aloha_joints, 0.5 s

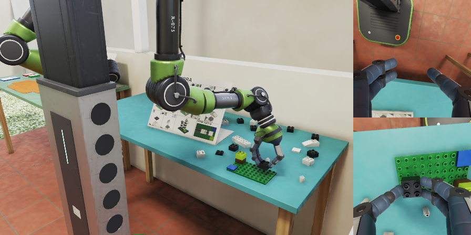R joints 19 -11 93 -37 -72 -101, 368 -378 60, 0 4 -100, -2 100 4, 25, tips 0 -22 144, 12 20 146, -12 20 146. L joints -21 -50 127 -36 -96 -63, 131 270 137, -1 0 -100, -8 100 0, 50, tips 0 34 145, 12 -33 146, -12 -33 146. Torso joints 762. Base. Camera -505 -769 581, 68 64 -35, 68 -73 -2
[-0.364, -0.873, 2.217, -0.624, -1.670, -1.091, 0.39, 0.000, 0.034, 0.145, 0.012, -0.033, 0.146, -0.012, -0.033, 0.146, 0.326, -0.185, 1.625, -0.645, -1.255, -1.769, 0.20, 0.000, -0.022, 0.144, 0.012, 0.020, 0.146, -0.012, 0.020, 0.146, 0.762, 0.000, 0.000, 0.000]

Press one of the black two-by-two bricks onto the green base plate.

[-0.364, -0.873, 2.217, -0.624, -1.670, -1.091, 0.39, 0.000, 0.034, 0.145, 0.012, -0.033, 0.147, -0.012, -0.033, 0.147, 0.320, -0.172, 1.540, -0.659, -1.191, -1.732, 0.08, 0.000, 0.008, 0.129, 0.012, -0.004, 0.136, -0.012, -0.005, 0.136, 0.762, 0.000, 0.000, 0.000]
